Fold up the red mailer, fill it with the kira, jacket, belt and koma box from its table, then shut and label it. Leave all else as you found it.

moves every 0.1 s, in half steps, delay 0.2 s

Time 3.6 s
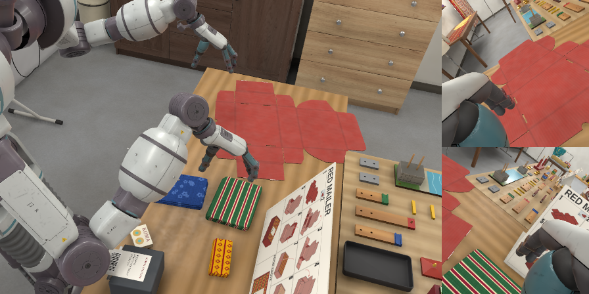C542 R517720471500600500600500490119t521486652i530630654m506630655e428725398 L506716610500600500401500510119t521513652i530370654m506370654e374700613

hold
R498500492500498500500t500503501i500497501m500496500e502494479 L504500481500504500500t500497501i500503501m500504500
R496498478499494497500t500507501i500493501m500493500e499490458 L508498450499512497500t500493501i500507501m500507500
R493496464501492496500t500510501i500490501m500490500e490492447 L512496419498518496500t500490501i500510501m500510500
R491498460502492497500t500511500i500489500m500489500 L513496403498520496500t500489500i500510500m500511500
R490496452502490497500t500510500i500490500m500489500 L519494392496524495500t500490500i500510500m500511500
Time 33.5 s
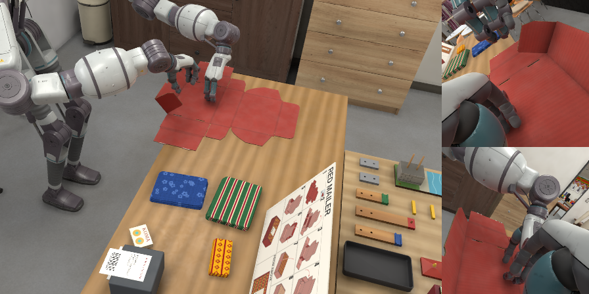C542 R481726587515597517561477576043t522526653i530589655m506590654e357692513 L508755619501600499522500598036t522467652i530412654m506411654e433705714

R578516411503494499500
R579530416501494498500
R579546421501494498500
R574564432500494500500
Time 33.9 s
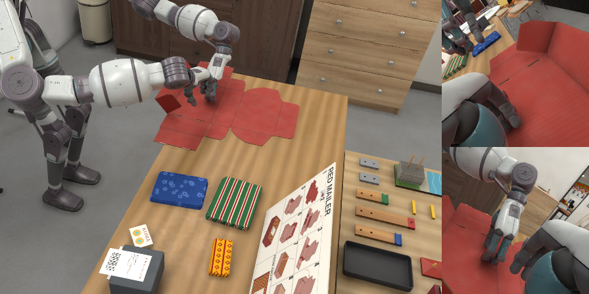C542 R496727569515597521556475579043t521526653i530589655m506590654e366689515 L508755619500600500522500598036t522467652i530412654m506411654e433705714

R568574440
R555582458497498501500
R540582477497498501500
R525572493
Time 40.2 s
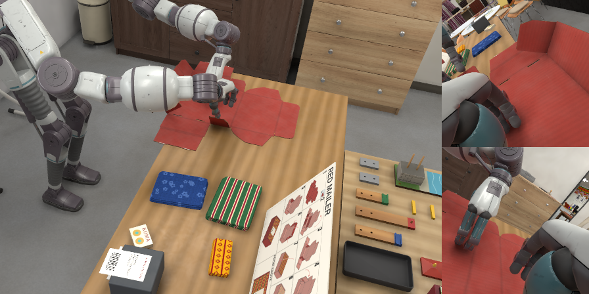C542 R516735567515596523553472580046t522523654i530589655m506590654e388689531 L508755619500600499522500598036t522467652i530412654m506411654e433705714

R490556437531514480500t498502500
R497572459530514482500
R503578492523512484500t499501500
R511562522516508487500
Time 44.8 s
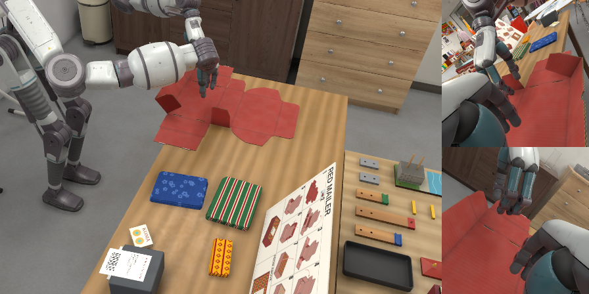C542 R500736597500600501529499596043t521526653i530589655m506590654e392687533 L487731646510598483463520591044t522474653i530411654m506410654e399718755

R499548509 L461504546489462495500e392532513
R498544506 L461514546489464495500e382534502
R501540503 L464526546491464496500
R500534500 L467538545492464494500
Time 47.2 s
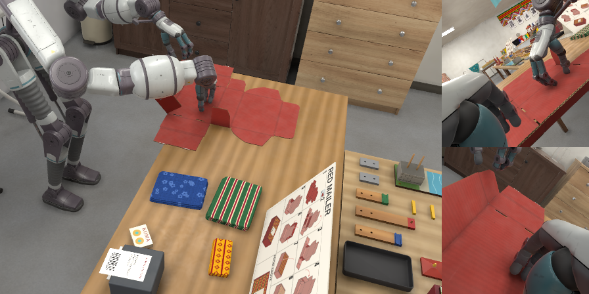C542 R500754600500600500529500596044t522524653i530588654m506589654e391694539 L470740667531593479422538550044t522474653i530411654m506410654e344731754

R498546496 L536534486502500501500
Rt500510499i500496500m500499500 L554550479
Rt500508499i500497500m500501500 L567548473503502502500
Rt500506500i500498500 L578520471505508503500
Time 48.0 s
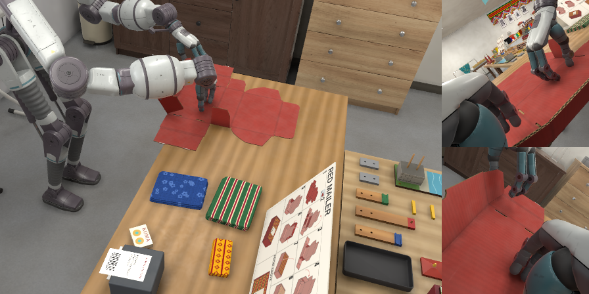C542 R500754600500600500529500596043t522524653i530588654m506588654e392694539 L489747659526594480425533557045t522475653i530411654m506410654e363731750

R498548496t500507499 L537488428513536513500t499497500
Rt500508499i500498500 L513484421512536511500
Rt500511499i500497500m500499500 L489484420509536508500
Rt500513499i499495500m500498500 L470488426504536505500
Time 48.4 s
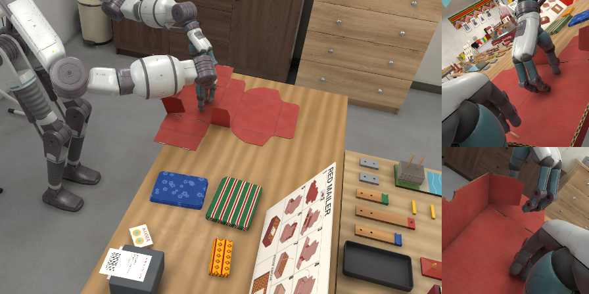C542 R500754600500600500529500596044t522523653i530587654m506588654e392694539 L497744647514598484439521576045t521475653i530411654m506410654e390725748

L456494433501536503500
Rt500512499 L445504443501534503500t501498499
Rt500511499i500497500 L441514452501532503500
Rt500509499i500498500m500501500 L448520467499526502500t502498500
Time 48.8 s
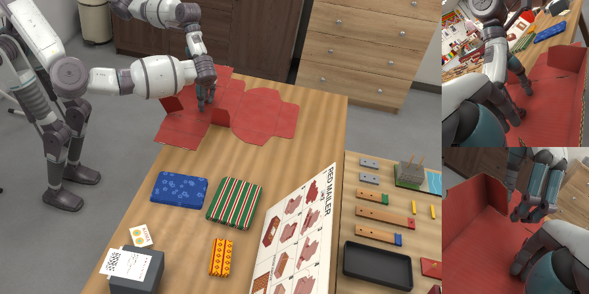C542 R500754600500600500529500596042t522524653i530588654m506586654e392694539 L489742633508599485460517590044t520474653i530411654m506410654e402721744

Rt500507500i500499500m500502500 L459522479499520502500t502499500
Rt500505500 L476518489499512502500t502500500e488506499
L493508495t502501500
Rt500506499 L503500499
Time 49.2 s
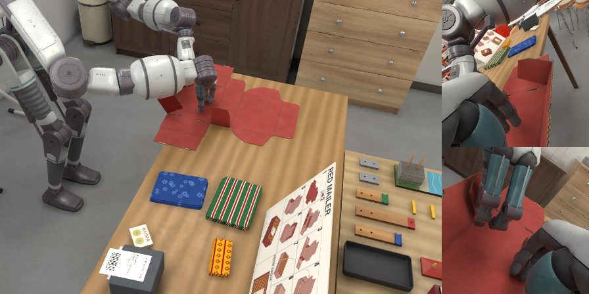C542 R500754600500600500529500596043t522524653i530588654m506588654e392694539 L478745627505599484476517596042t521472653i530411654m506410654e402721744

Rt500508499 L511488502499496502500t501501501
Rt500509499i500498500 L525464510499492502500t501502501
Rt500511499i500497500m500499500 L539438522499492502500
Rt500512499i500495500 L544422535497506501500
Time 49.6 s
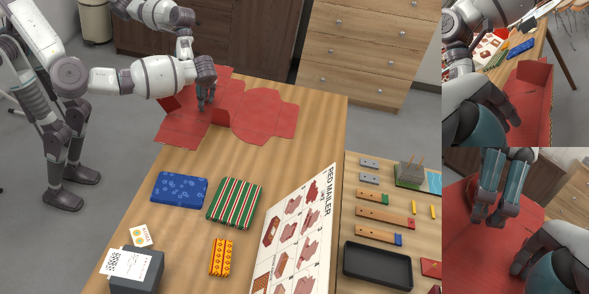C542 R500754600500600500529500596044t522523653i530588654m506588654e392694539 L478743627504598483475517595043t522473653i530411654m506410654e401722743

Rm500498500 L551426542494518498500t499500500
R497550498m500499500 L576452545493520500500
Rt500511499i499496500 L600482545494514501500
Rt500509499i499497500m500501500 L614498542496510502500e550470483
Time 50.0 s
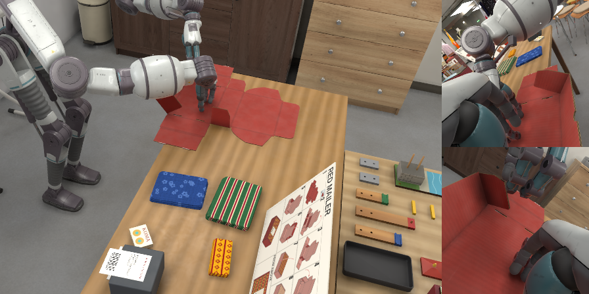C542 R500754600500600500529500596043t522524653i530588654m506587654e392694539 L486728634505598480481521596044t522474654i530411654m506410654e408716747

Rt500508499i500498500 L614506539497508501500
Rt500507499i500499500m500502500 L615510538496508499500
Rt500506500 L613520536498508499500
Rt500508500 L611534532498508499500
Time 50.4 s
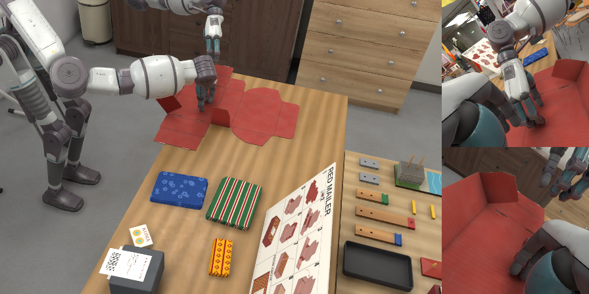C542 R500754600500600500529500596043t522523653i530587654m506587654e392694539 L507726643503597476488524596044t521474654i530411654m506410654e419709745

Rt500511499i500497500m500499500 L607550527500506500500
Rt500512499i500496500m500498500 L597568521500504500500
L585578514501502498500
L562584506501502498500
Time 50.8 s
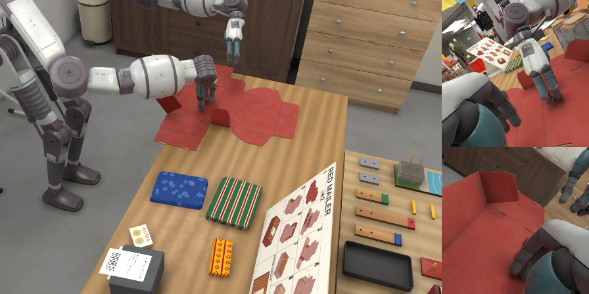C542 R500754600500600500529500596044t522523653i530587654m506588654e392694540 L528733650501597474493526596044t521474654i530411654m506410654e430702738

Rt500511499i499497500 L542580502
Rt500509499m500501500 L522570496503500499500
Rt500508499i499498500 L512552493
L505530493
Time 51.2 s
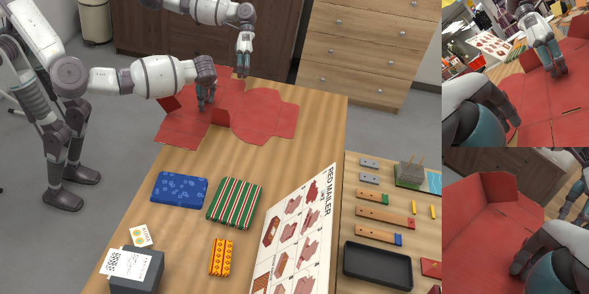C542 R500754600500600500529500596043t522524653i530588654m506587654e392694539 L539748652501596473494527596044t521474654i530411654m506410654e437698727

Rm500501500 L504514498
hold
Rt500510499i500497500
Rt500511499m500499500
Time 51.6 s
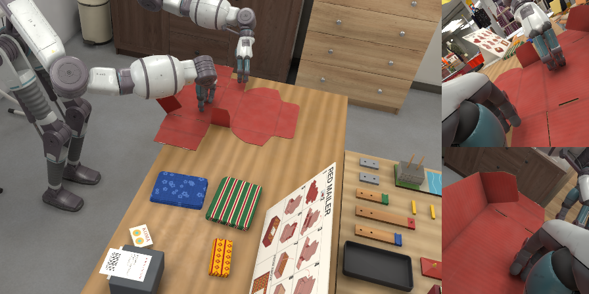C542 R500754600500600500529500596043t522523653i530587654m506588654e392694540 L539752651501597474494526596044t521474654i530411654m506410654e437699725

Ri500496500
L508510498
L511512498
Ri500497500 L511512495
hold
Rt500510499
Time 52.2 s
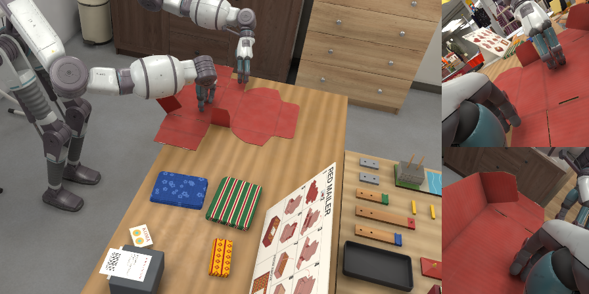C542 R500754600500600500529500596043t522523653i530587654m506587654e392694540 L539752651501597474494526596044t521474654i530411654m506410654e437699724

hold
hold
hold
Lt500500499
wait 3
L505508493
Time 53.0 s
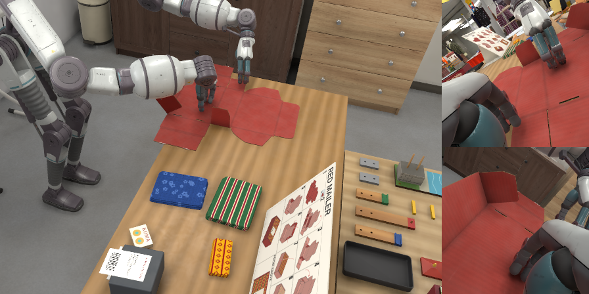C542 R500754600500600500529500596043t522523653i530587654m506587654e392694539 L539753651501597474494526597044t521474653i530411654m506410654e437699724

L503508488
L503510485
Rt500509499 L502510487t500500501
L502510487
L502510487t501500501
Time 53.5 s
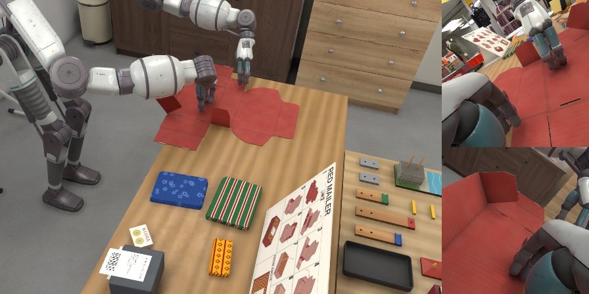C542 R500754600500600500529500596043t522523653i530587654m506587654e392694539 L539753649501597475494526597044t521474653i530411654m506410654e437699723

L502510487
L503512488
Lt503496500
Lt503494499
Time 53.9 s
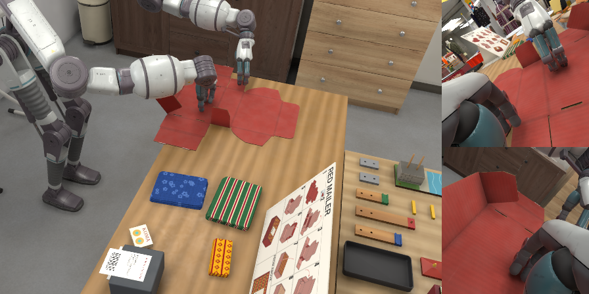C542 R500754600500600500529500596043t522523653i530587654m506587654e392694540 L538752648501597475494525597048t520478654i530411654m506410654e437699723

Lt503492499
Lt504491499
Lt504490499
L503512492t504490499
L501510491t505489499
L501504491t505488499
L504498491t505487499
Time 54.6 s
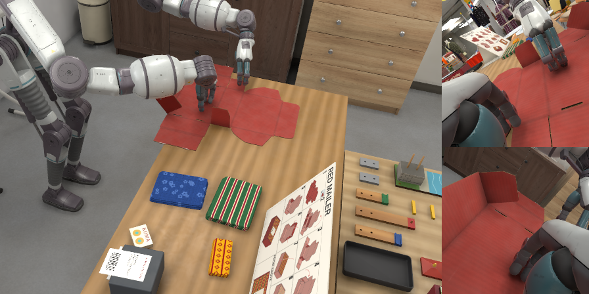C542 R500754600500600500529500596043t522523653i530587654m506587654e392694540 L538752647502597475494525597048t520479653i530411654m506410654e437699722

R496550495 L502488489t506486498
L502482489t506485498
L500478486t506484498
L501476481t507484498
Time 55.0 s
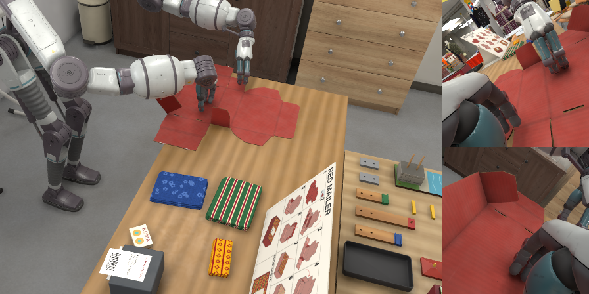C542 R500754600500600500529500596043t522523653i530587654m506587654e392694539 L538750647502597475495525597048t520479654i530411654m506410654e437699723

L500472476t507483498
L498472472t507482497
L495472465t507481497
R496552495 L493474461
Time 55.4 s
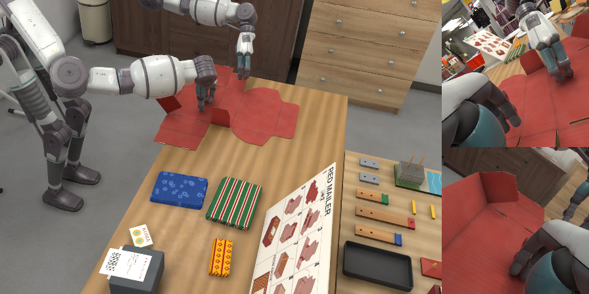C542 R500754600500600500529500596043t522523653i530587654m506587654e392694539 L538743646502597476495524597048t520478654i530411654m506410654e438698724

L493480457t507482497
L494490459
L498506472
Lt503497500
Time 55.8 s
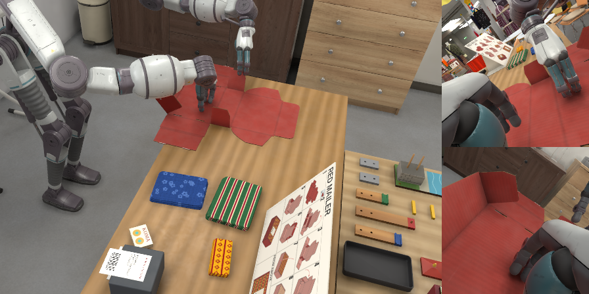C542 R500754600500600500529500596043t522523653i530587654m506587654e392694540 L536735640502597476495524597036t523466652i530411654m506410654e438697723

Lt501505502
Lt500510503
Rt500510500 L508516503497500501500t499513503
L510516517493498500500t499515503
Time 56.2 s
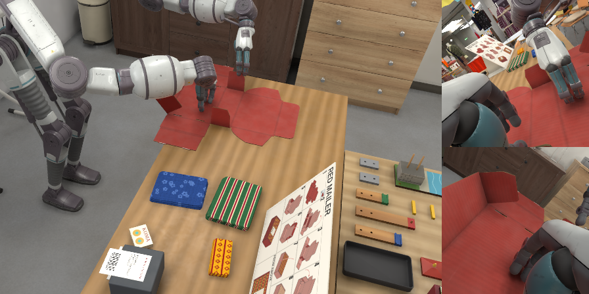C542 R500754600500600501529499596043t522524652i530588654m506587654e392694539 L536734637501597475494525597027t526457650i530411654m506410654e438698722

L513520533483496500500t499514503
Rt500509499 L519526554474494499500t500511502
Rt500507499i500497500m500501500 L524538565465490498500
Rt500506499i499498500 L524556560463486497500t498501500
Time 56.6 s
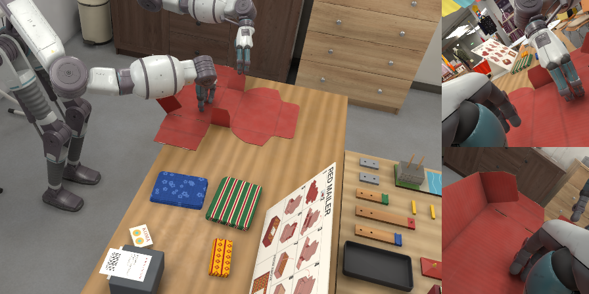C542 R500754600500600500529500596042t522524653i530588654m506587654e392694539 L537735642502595468493532594043t523474653i530411654m506410654e437699724

R497552498 L516574537465486498500t498498499
Rt500507500 L508578503472488498500t498497499
Rt500511499i500496500m500499500 L499562473482492498500
Rt500512499 L490526454t500499500
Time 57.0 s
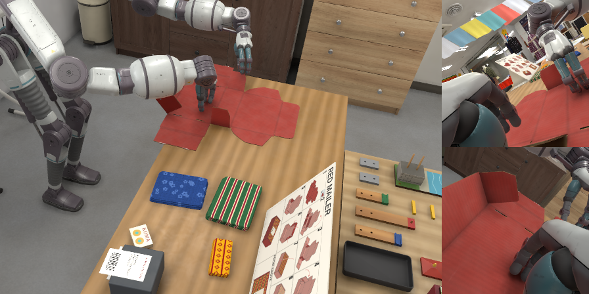C542 R500754600500600500529500596044t522523653i530587654m506588654e392694539 L540745651508584446487555583045t522476653i530411654m506410654e430706726

L486488447503502499500
L485462444511508502500
L487454438512512503500e521484495
Rt500510499i499497500 L487462428512514503500e527480485
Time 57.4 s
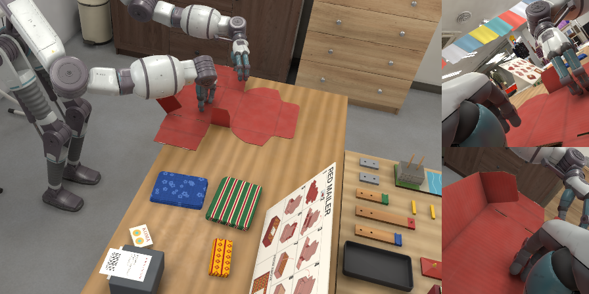C542 R500754600500600500529500596043t522524653i530588654m506587654e392694539 L537746642510582443487558580044t521474653i530411654m506410654e426711722

Rt500509499m500501500 L484484421511516502500
L483502415509516501500t500498500
Rt500508499i500498500 L482522420506516502500
L484544428504514501500
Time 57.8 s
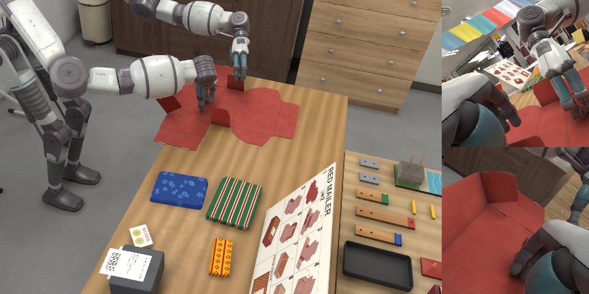C542 R500754600500600500529500596043t522524653i530588654m506587654e392694539 L533739628503586449494551586045t521475653i530411654m506410654e430707718

Rt500510499i500497500 L487554440503514499500t501498500
Rt500511499i500496500m500499500 L493552457502510501500
Rt500512499 L498540474502506501500
hold
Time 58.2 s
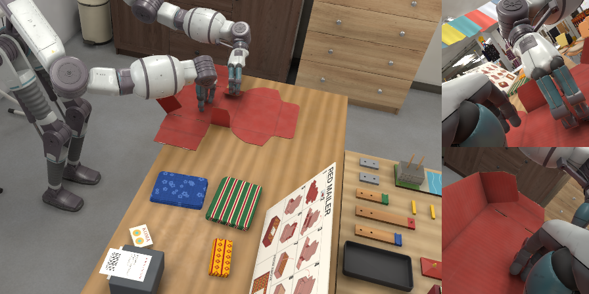C542 R500754600500600500529500596043t522524653i530588654m506588654e392694539 L528746615499588452503548588043t521474653i530411654m506410654e433705708

L503518495
Lt501501500
Rt500510499i500497500 Lt501502500
Rt500509499m500501500 L507514497501502503500t500499500i500502500m500502500
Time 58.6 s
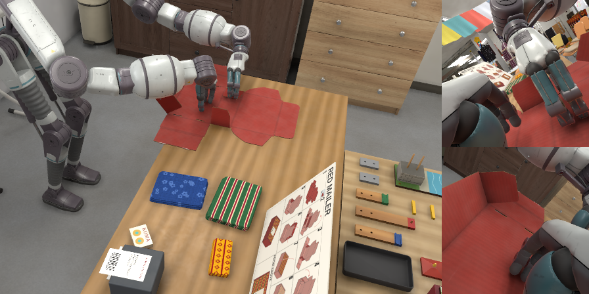C542 R500754600500600500529500596043t522523653i530587654m506587654e392694540 L528748613498588453505547588041t521472653i530411654m506410654e434704705

Ri500498500 L511504502505504503500t500497500i500505500m500504500
L515494510511506505500m500504500
Rt500510499 L520482516517508504500t500497500i500505500m500504500
Rt500511499i499496500m500499500 L522478520518508505500t500498500i500505500m500504500
Rt500512499 L520484521519510504500t500498500i500505500m500504500
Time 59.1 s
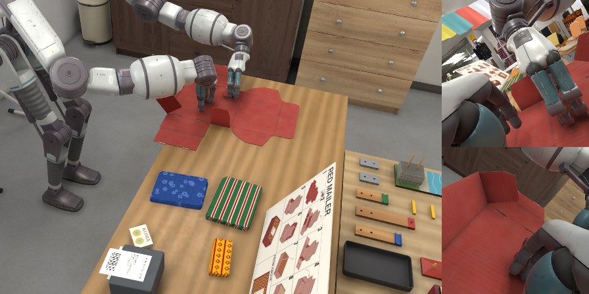C542 R500754600500600500529500596043t522524653i530588654m506588654e392694539 L528748614495590457506544590035t521469653i530415654m506413654e437702704

L519494522519510504500t500497500i500505500m500504500
L520500524519510504500i500505500m500504500
Rt500511499 L519506525519508504500t500497500i500505500m500504500
Rt500510499i500497500 L517508524521508502500t500497500i500505500m500504500
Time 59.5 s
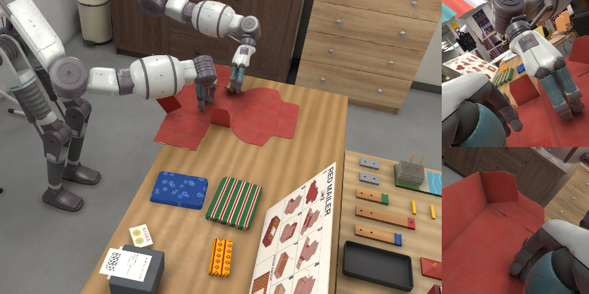C542 R500754600500600500529500596043t522524653i530588654m506587654e392694539 L531743619491595469512532594028t522467653i530420655m506418654e443694704

Rt500509499m500501500 L516508523521510502500t500497500i500505500m500504500
Rt500508499i500498500 L516508523519510501500t500497500i500505500m500504500
L516508523519508501500t500497500i500505500m500504500
L516510523521508502500t499497500i500505500m500504500
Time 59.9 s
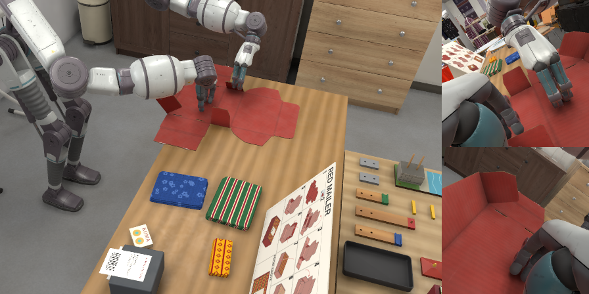C542 R500754600500600500529500596043t522524653i530588654m506587654e392694539 L533743625488598483517519597019t522463653i530426655m506423654e449686702

Rt500511499i500497500m500499500 L516510523518508502500t499496500i500505500m500504500
Rt500512499i500496500 L516508519518508502500i500505500m500504500
L513510516516508501500t500496500m500505500
L510506507t500496500m500505500
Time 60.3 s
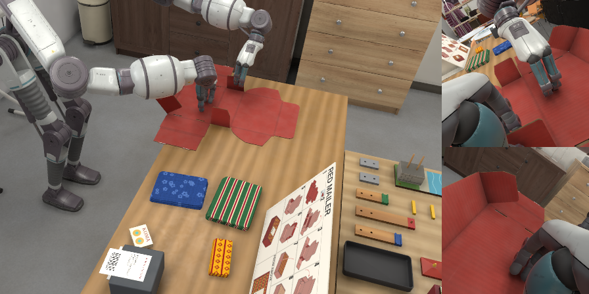C542 R500754600500600500529500596043t522523653i530588654m506588654e392694539 L535743631487599496523507597010t521460653i530432655m506427654e453679699

Rt500511499 Lt500496500m500505500
Rt500510499i499496500 Lt500498500i500503499m500500499
Ri499497500m500501500 Lt502488496i499511496m500502498
Rt500509499 L503504499500500500500t503477491i499518492m500505496
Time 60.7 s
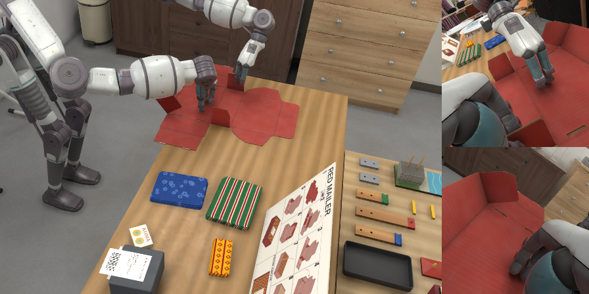C542 R500754600500600500529500596043t522524653i530588654m506587654e392694539 L536744633487599503526501596002t521456653i530435655m506433654e454676696

L492496504499498494500t504472488i499520490m500507496
L479486510497498486500i499521490
Rt500510499 L464482514493500478500i498522490m501506498e455572608
Rt500511499i500496500m500499500 L455482516491500474500
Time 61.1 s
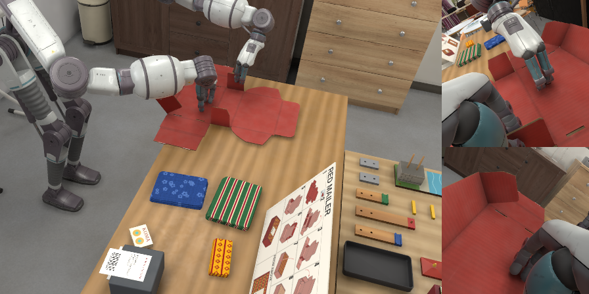C542 R500754600500600501529500596043t522524653i530588654m506588654e392694539 L535743634488599503526500597000t521454652i530436655m506435652e453679700

L448488515489500470500
L439496514490500469500
L435504516489502466500
L435514516489502466500
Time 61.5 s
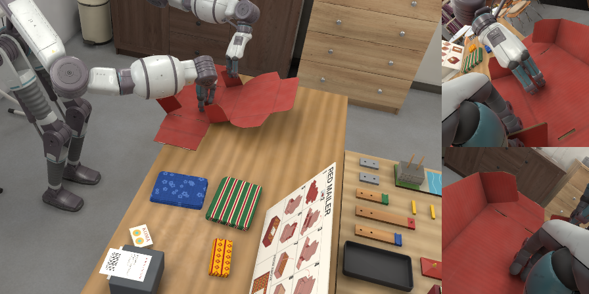C542 R500754600500600500529500596043t522524653i530588654m506587654e392694539 L528739637508600498525500597000t521454652i532437655m507436652e442693721

Rt500510499i499497500m500501500 L438524516490500469500
L442530514490500469500
L450536512492502473500
L459538511493502478500
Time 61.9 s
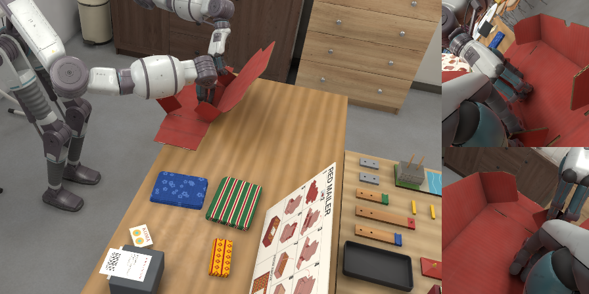C542 R500754600500600500529500596043t522523653i530587654m506587654e392694540 L516739640533594492525500597000t520454652i532437655m507436652e427704740

L468538507494502484500t507473489
L474536506496500488500
Rt500511499 L484526501499500494500
Rm500499500
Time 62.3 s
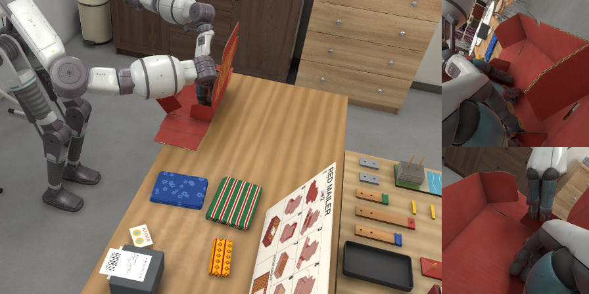C542 R500754600500600500529500596043t522524653i530587654m506588654e392694540 L508745642550586487525500597000t520454652i532437655m507436652e413711750

hold
hold
L498520499t509472489
L498526499
Rt500509499m500501500 L498530499t506473489i497520491
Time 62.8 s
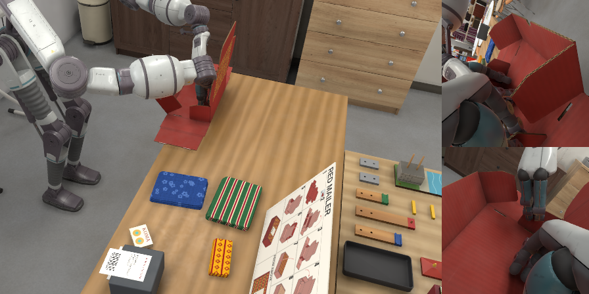C542 R500754600500600500529500596043t522524653i530587654m506587654e392694539 L506746642554583486525500597000t519454652i532437655m507436652e410712752

L498532499
L499532497
L502532497
hold
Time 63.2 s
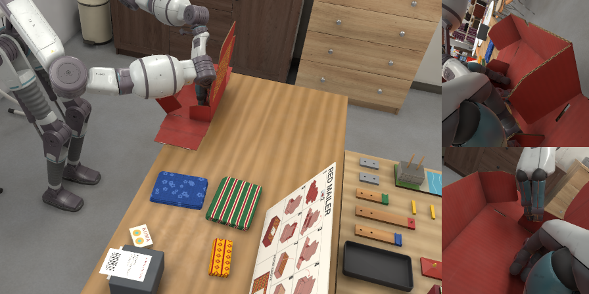C542 R499754601500600500529500596043t521524653i530587654m506587654e392694540 L505746642554583486525501597000t515454652i526437655m507436652e409712753

Rt501511499
Rm500499500
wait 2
R496530495502502501500t501507500i500500501m500503501 L505532496
R493506493502504501500t500494502i500513502m500515502 L505534496
R486466493502508501500t501477501i500523501m500526501
R482424495500510500500t501474501i500527500m500523501
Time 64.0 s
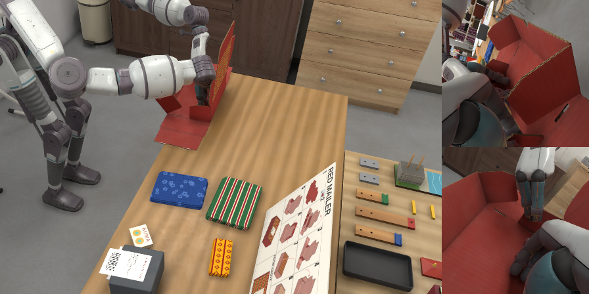C542 R499754600500600500530500595040t521527653i529588654m506588654e391694539 L505747642553583486525501597000t515454652i526437654m507436652e409713753

R482392495498510499500t500478499i500521499m500520499
R479398495500514500500m500510499e484466455
R469420489502528501500 L503530499
R459440482502542501500 L501534498
